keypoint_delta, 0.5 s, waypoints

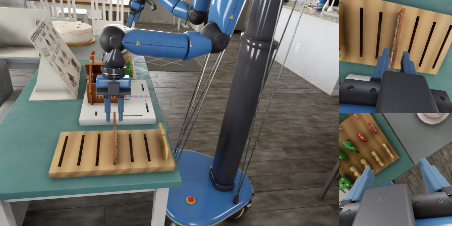R -178 296 1472, -29 94 17, 23 -10 97, 94. L -129 413 665, 3 98 -17, -98 0 -18, 26. Base. Camera 549, 5 50 86, 100 -9 0

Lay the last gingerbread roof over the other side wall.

R500500500 L501534494500500500500500500 B500500500
